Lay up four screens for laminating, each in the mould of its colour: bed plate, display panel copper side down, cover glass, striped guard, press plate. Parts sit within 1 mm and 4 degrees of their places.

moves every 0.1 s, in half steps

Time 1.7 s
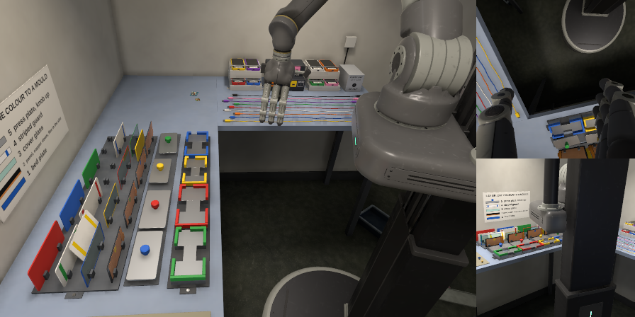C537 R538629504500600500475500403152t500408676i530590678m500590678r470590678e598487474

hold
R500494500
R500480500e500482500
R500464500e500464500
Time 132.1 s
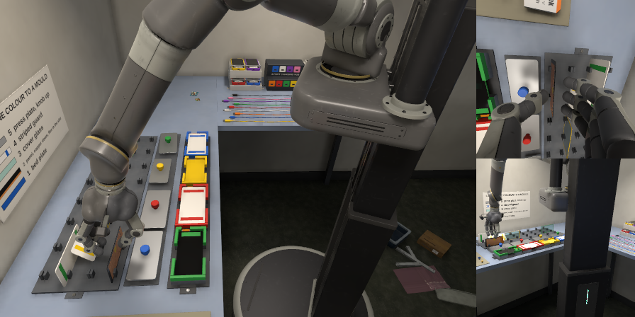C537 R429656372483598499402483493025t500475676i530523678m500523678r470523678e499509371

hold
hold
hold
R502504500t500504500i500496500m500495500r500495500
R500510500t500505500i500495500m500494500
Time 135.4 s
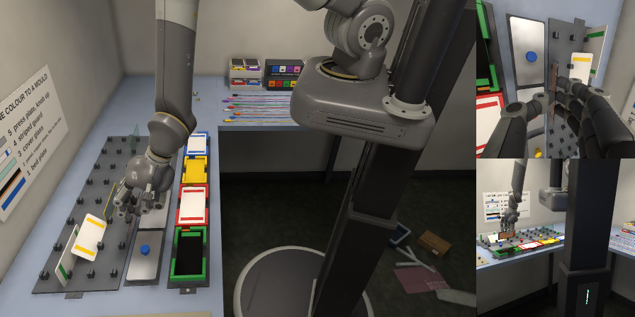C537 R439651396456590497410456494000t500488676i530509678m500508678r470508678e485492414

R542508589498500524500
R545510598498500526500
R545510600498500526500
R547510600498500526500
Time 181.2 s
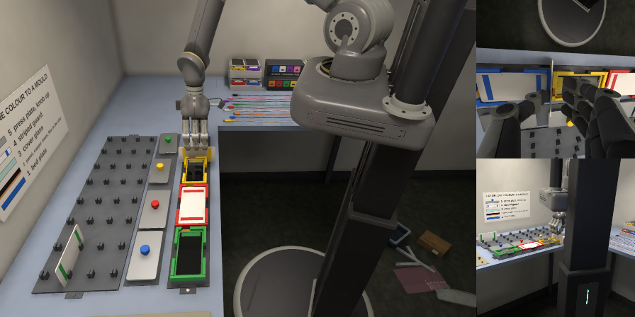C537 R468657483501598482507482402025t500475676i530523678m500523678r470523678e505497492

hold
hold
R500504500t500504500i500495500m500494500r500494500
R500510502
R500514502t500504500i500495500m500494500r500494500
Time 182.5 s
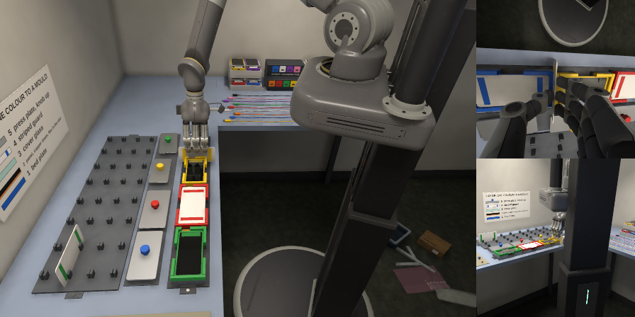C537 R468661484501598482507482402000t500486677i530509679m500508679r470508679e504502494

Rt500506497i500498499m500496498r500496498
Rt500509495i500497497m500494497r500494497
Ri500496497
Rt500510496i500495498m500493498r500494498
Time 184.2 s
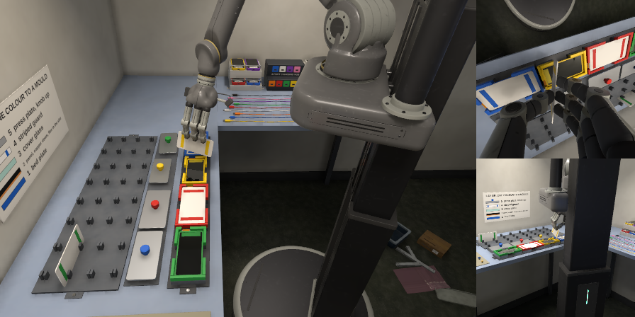C537 R469647480480594472475467409000t500487676i530508678m500507679r470506678e524492504

R505506488487532513500
R505508484485532513500
R503508486485534513500
R505508486485534513500
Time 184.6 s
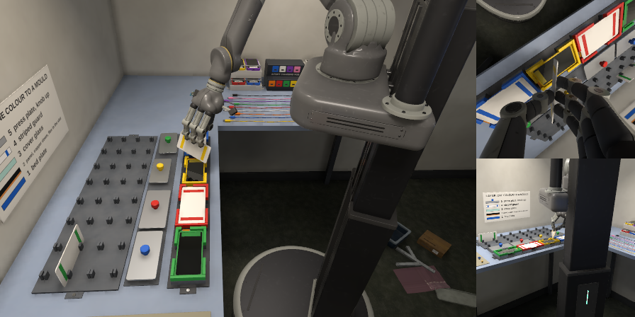C537 R469648477464588469457455422000t500487676i530508678m500507679r470506678e536499514

R505508486487532513500
R505508484487530513500
R505508484487530513500
R505508486487532511500
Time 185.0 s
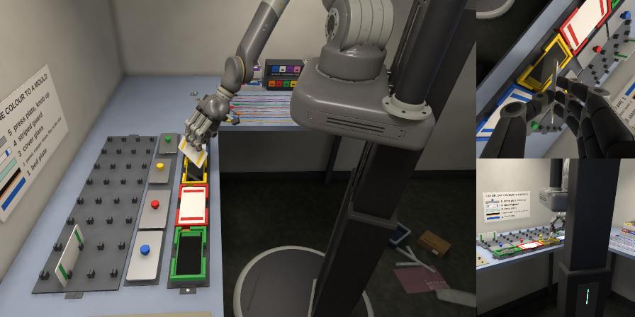C537 R470650474449581471445444439000t500487676i530508678m500507679r470506678e552512523

R505508486487530511500
R505508484487528511500e588584526
R505508484487528511500e587592518
R505508486489528511500e581590510
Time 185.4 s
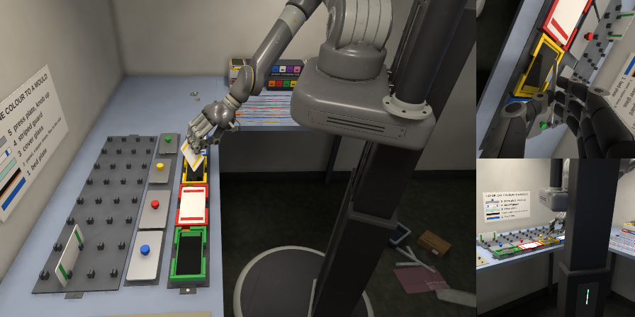C537 R470651471439575476438435455000t500487676i530508678m500507679r470506678e569529529

R505510484489528511500e578594502
R505510484489528511500e573594493
R507510484489526511500e571590487
R507510486489524509500i500497499m500493497e570586481
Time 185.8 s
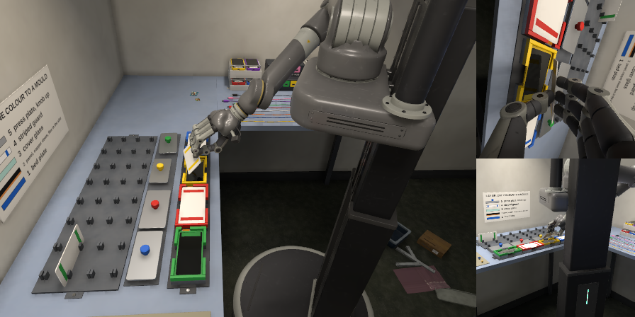C537 R471653468429568484436427474000t500487676i530508678m500507679r470506678e584548528

R507510486489524509500
R509512485489522509500
R509514485491520507500
R509512487494516506500
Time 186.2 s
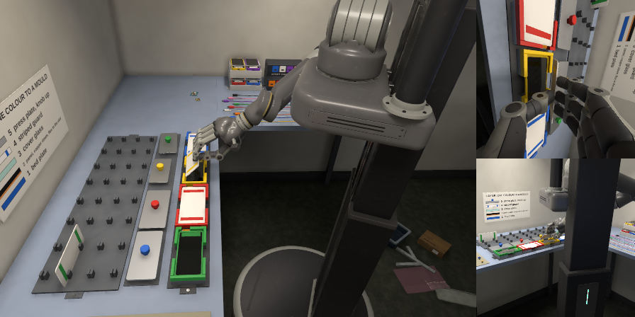C537 R473656465422562492438422492000t500487676i530509678m500507679r470506678e598566521

R507510490496512504500
R504506494
R502502498
hold
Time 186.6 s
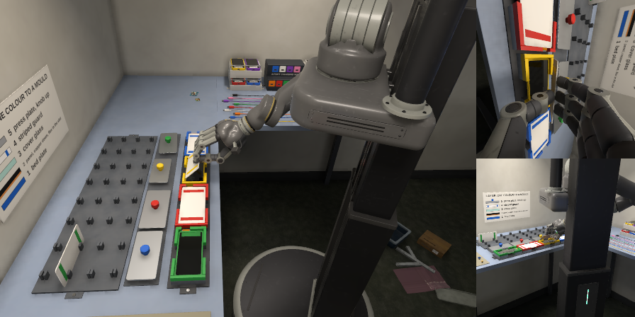C537 R474657464421561494439421496000t500487676i530509678m500507679r470506678e602572518

hold
hold
R498506500502498498500
R496512500504498494500
R496514502502498494500
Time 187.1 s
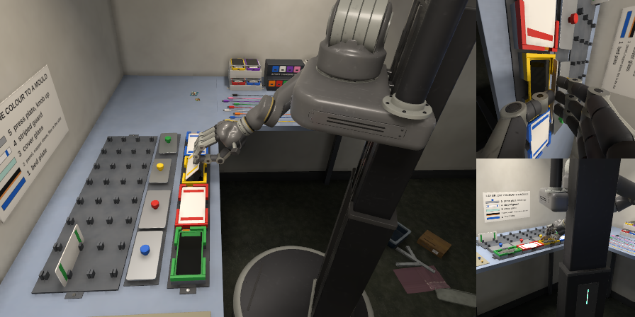C537 R473658464422563495438422494000t500487676i530509678m500507679r470506678e599571519

R496512500
R496508500
R494506498
hold
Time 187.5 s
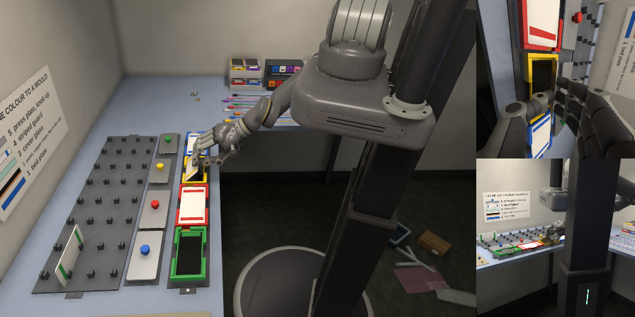C537 R472661464423564494437423494000t500487676i530509678m500507679r470506678e597572519

hold
hold
R502504500500500494500t500508497i500497499m500495498r500497499
R504508500501500488500t500503499i500499500m500498499r500499500
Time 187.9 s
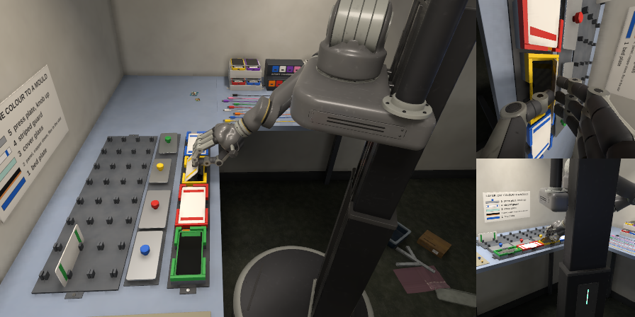C537 R473661464424565494435424493000t500486676i530509678m500507679r470506678e596571520

R504508500501502482500t500499500i500501500m500501500r500501500e454472523
R502508500502502476500t500498500i500502500m500502500r500502500e436460529
R498506500500502474500t500497500i500504500m500503500r500503500
R496508500500502472500t500496500i500505500m500504500r500504500
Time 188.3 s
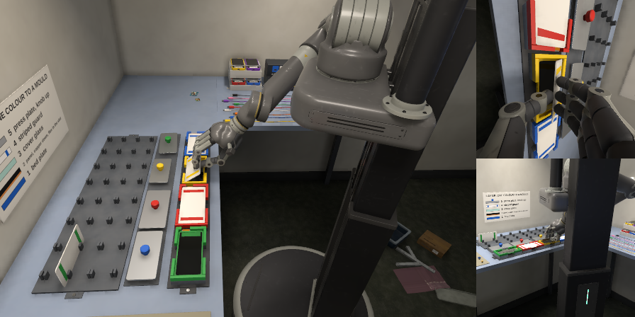C537 R474663464435576496424435494002t500484676i530510678m500509679r470509679e582563526

R494510500502500470500t500488499i500512500m500515499r500516499
R496510500502500470500t500488499i500511500r500514499
R498512500502500472500t500492499m500510500e404448503
R500516500502502474500t500497500r500504500e414458498
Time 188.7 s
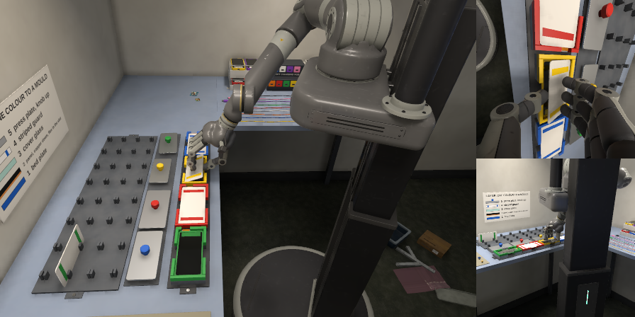C537 R473666464453588497412453493026t500473676i530521678m500522678r470522678e561551529

R504514500501502482500e444476496
R504510500501500492500
R508506503
R510500501498500498500
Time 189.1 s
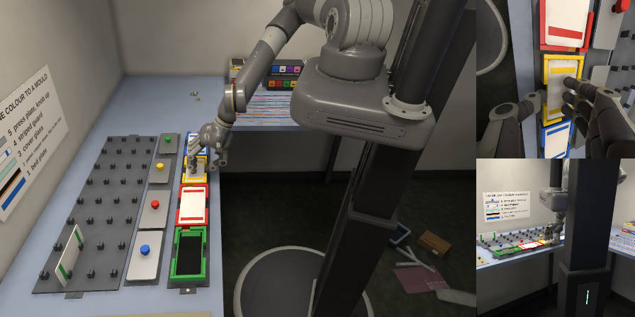C537 R474668464460592498408460494027t500472676i530523678m500523678r470523678e554548528

R508492499498500496500t500502500
R504482498500500496500
R498466496500500494500t500502500
R489456487501500492500
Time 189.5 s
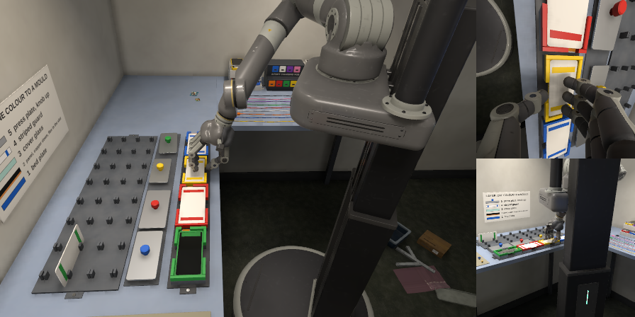C537 R476665464463593497407463494026t500474676i530523678m500523678r470523678e551541528

R467462461501500492500e437472485
R447474434500500494500e410496475
R436484419500500494500e386504462
R434488417e387506454
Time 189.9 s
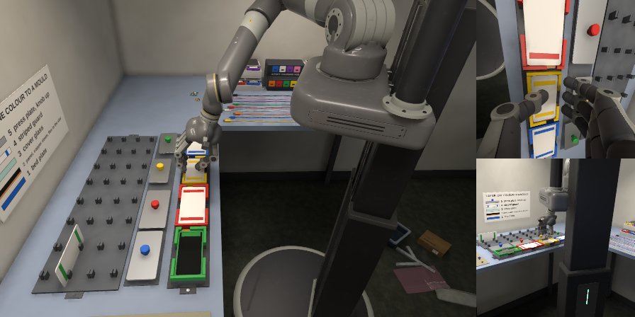C537 R466658451468595498405468494025t500475676i530523678m500523678r470523678e532538522

R434490415500500496500e393508448
R434490417500500496500e398508440
R434492415500500496500e406508439
R434492415500500496500e412510435
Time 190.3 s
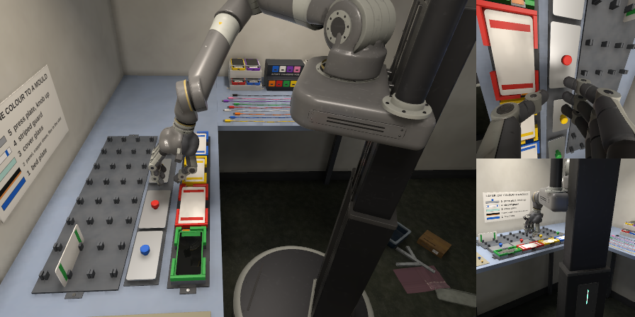C537 R451656433471596498404471494025t500475676i530523678m500523678r470523678e509539510

R434494417500500496500
R434494417500498496500e425508428
R434492415500498496500e431512425
R434494415500500496500e437510423
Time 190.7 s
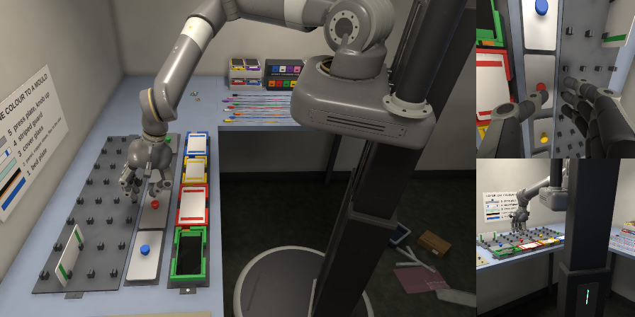C537 R436655414475597499403475493025t500475676i530523678m500523678r470523678e492541493

R434494417e442510418
R434494417498500498500e452514422
R436494417498500496500e456516419
R434494417500500496500e458520411
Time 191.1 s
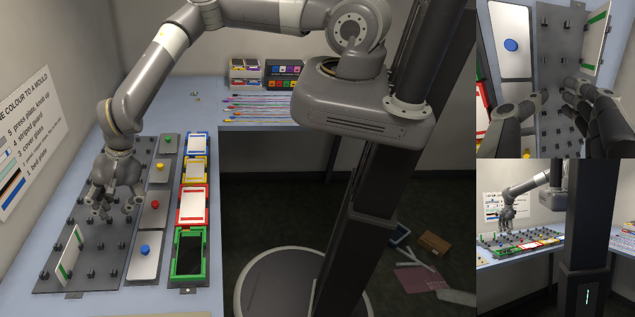C537 R422653396479598498403479493025t500475676i530523678m500523678r470523678e480544475

R434496415500500496500e465520409
R434494417500500498500e469518405
R437498423500500498500e475522406
R443502432e482524412
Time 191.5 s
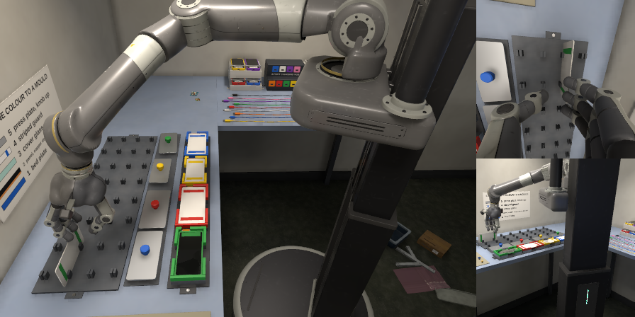C537 R407653377482598499402482493025t500475676i530523678m500523678r470523678e473549453

R457508455500500500500e491524435
R474514478
R486510495
R496504500
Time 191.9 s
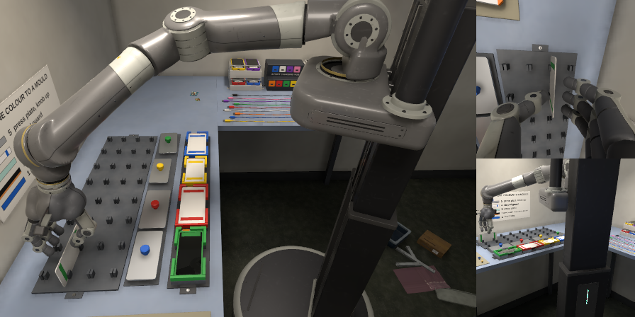C537 R401655371483599499402483493025t500475676i530523678m500523678r470523678e472553442

hold
hold
hold
hold
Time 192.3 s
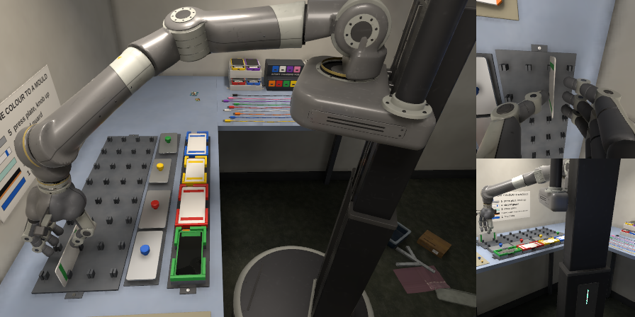C537 R401655371483598499402483493025t500475676i530523678m500523678r470523678e472553443

hold
R502498502
hold
hold
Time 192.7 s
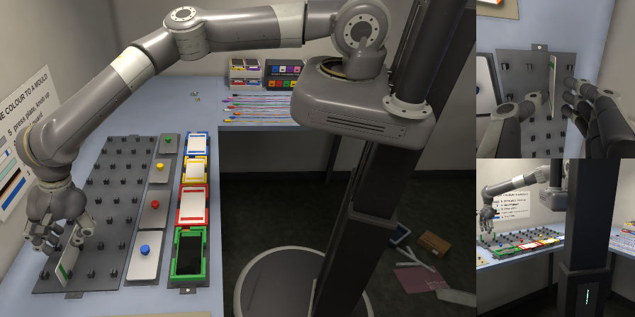C537 R401655371482598499402482493025t500475676i530523678m500523678r470523678e472553443

R500500500
hold
Rt500504500i500496500m500495500r500497500
R500504500t500505500i500495500m500494500r500496500
R500510500t500505500i500495500m500494500r500496500
R500514500t500505500i500495500m500494500r500496500
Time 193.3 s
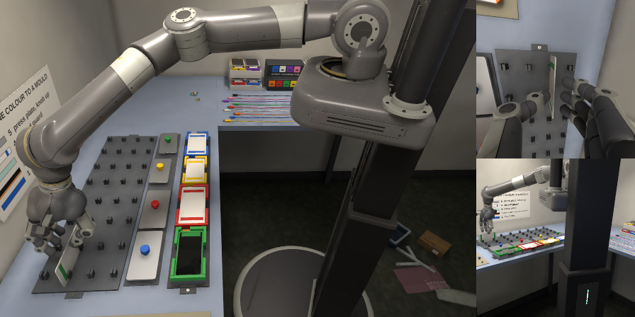C537 R401656371483598499402482493018t500478676i530519678m500519678r470520678e472553443

R500514500t500505500i500495500m500494500r500496500
R502514500t500505500i500495500m500494499r500496500
R502512500t500505500i500495500m500494499r500496500
R500510500t500505500i500495500m500494500r500496500
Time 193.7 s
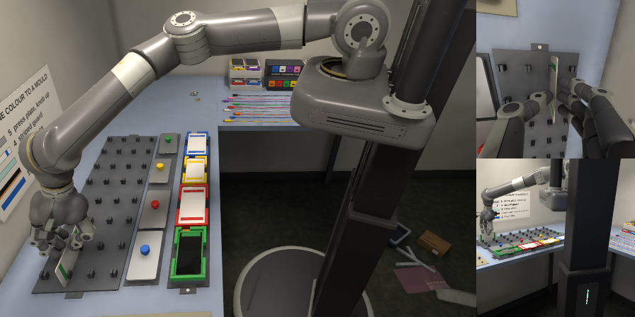C537 R401659371483598499402483493004t500484676i530513678m500511678r470515678e472555442

R500506500t500505500i500495500r500496500
Rt500505500i500495500m500497500r500496500
Rt500499500m500500499r500496500
Ri500499499m500500499r500496500
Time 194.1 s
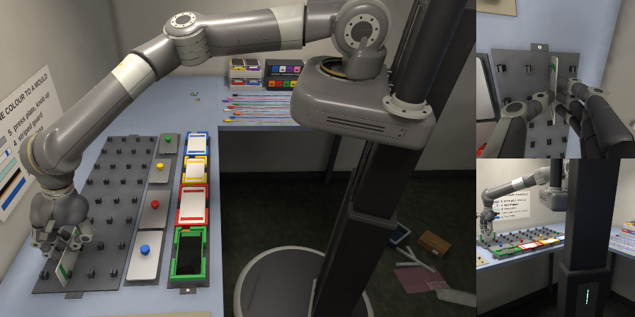C537 R401660371482598499402482493000t500487676i530509679m500509679r470511678e472555442

Rt500501499i500498499m500498499r500499500
Rt500506498i500497499m500496499
Rt500510497i500496499m500495499r500498499
Rt500512496i500494498m500494498r500497498
hold
Rt500510496m500493497
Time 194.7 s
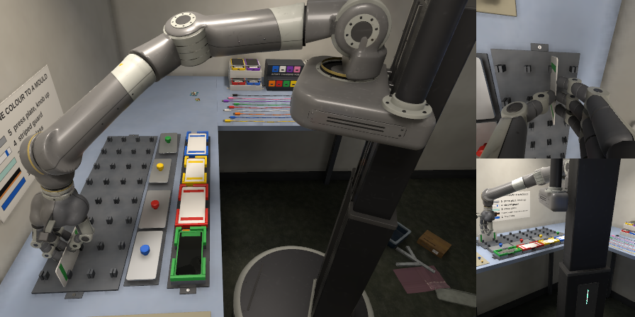C537 R401660371483598499402482493000t500488676i530509679m500509678r470510677e472555442

R500488500500500502500
R502474500500500504500
R508450503499500508500
R520438503499500514500
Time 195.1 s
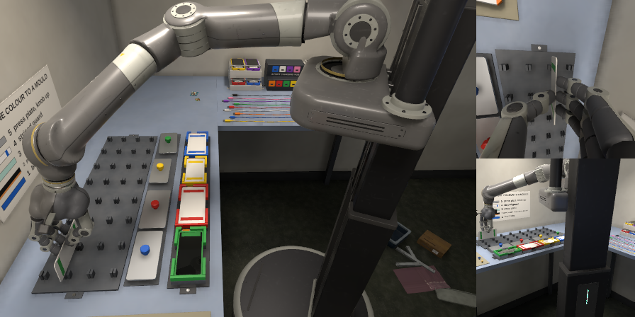C537 R402654371479598499402479494000t500488676i530508678m500509678r470510677e472551445

R548456505499500518500e506452555
R574484505499498520500e510468557
R592500507498500524500e512472553
R602506509498500526500e511476543
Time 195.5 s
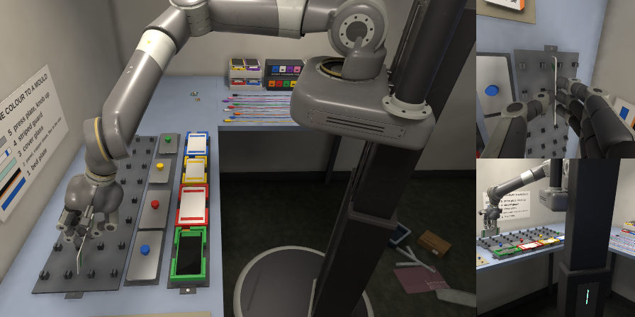C537 R418649372461592497408461494000t500488676i530508678m500509678r470510677e474542457

R606510510498500526500e508492529
R608510508498500526500e505506518
R608510508498500526500
R606510508500500526500e500534500
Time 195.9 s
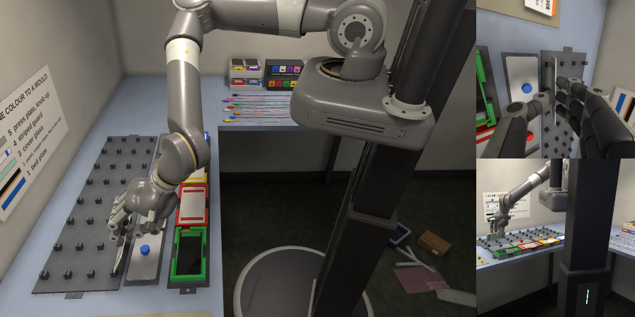C537 R441650375443582496418443494000t500488676i530508678m500509678r470510677e475542462

R604510508500500528500e499554488
R604510510498502528500e499566480
R602512509498502526500e500574472
R596516507500500522500e506588470
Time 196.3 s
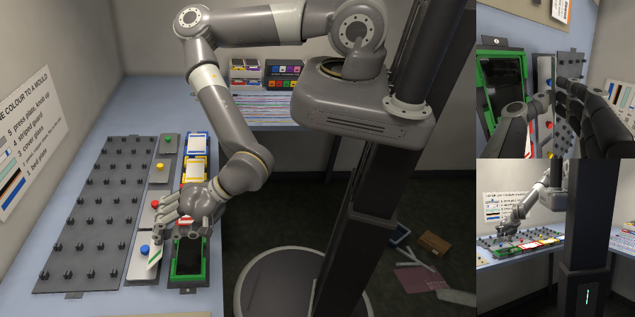C537 R464652377428569494431428496000t500488676i530508678m500509678r470510677e475555459

R584518506501500518500e514592477
R574520507501502514500e521592484
R556520506501502510500e523578490
R538516503501500508500
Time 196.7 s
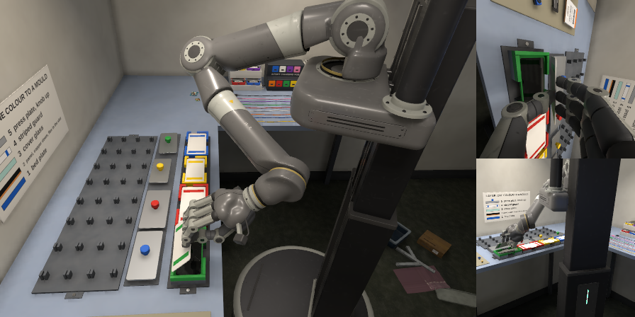C537 R478655378422562494438421496000t500488676i530508678m500509678r470510677e479573456

R522510502
hold
hold
hold
hold
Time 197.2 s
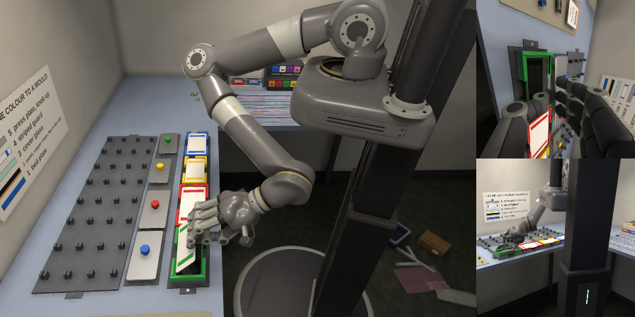C537 R480656378421561494439421496000t500488676i530508678m500509678r470510677e481577456

R500506502496504498500
R500512502494506498500
R498514502
R496512500
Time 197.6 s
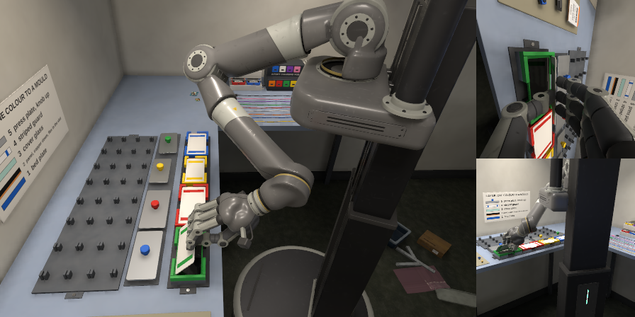C537 R480658378421561495439421499000t500488676i530508678m500509678r470510677e481578456

R494510500
R494508500t500509496i500496498m500492497
hold
hold
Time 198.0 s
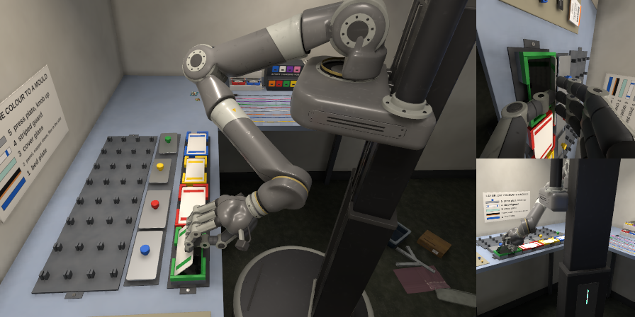C537 R479660378421561495438421499000t500488676i530508678m500508678r470510677e481578455

R500502500500500494500t500507497i500497499m500494497r500497499
R504506500501500488500t500502499i500499500m500498499r500499500
R504508502501498480500t500499500i500501500m500501500r500501500
R504508502502498474500t500498500i500502500m500502500r500502500
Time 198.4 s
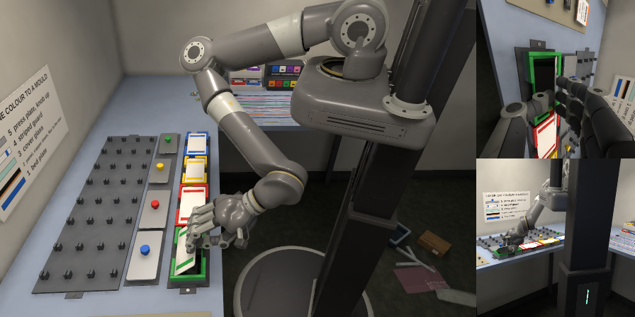C537 R480661378428570495430428498000t500487676i530509678m500509678r470511678e479573455

R498508500504498472500t500497500i500504500m500504500r500504500
R496508500504498470500t500496500i500505500m500504500r500505500
R496508500504498468500t500488500i500514500m500513500r500512501e493450520
R496512500502498470500i500512500m500511500r500509501e498464522
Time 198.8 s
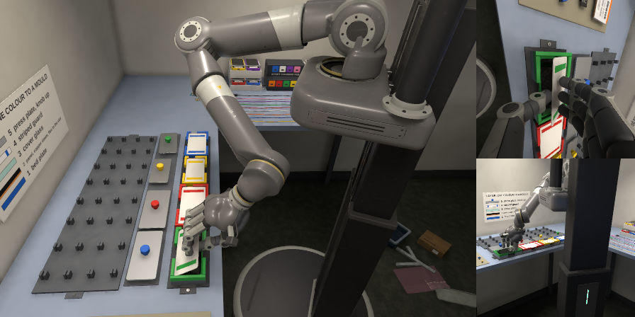C537 R480664378445584497416445495014t500480676i530517678m500517678r470519678e476562457

R498516500502498470500t500492500e501472520
R500516500502498472500r500502500
R504516500501500480500t500497500
R508516501501500490500t500495501
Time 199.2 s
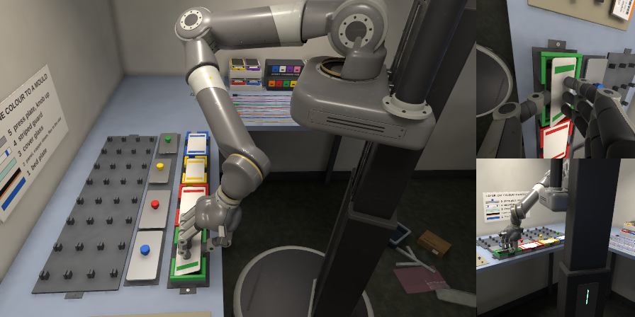C537 R480667378460591498409459494019t500480674i530523678m500523678r470523678e476557461

R508512501t500492503
R510508501t500489504
R512500501500500498500t500487505
R506488500500500496500t500493503
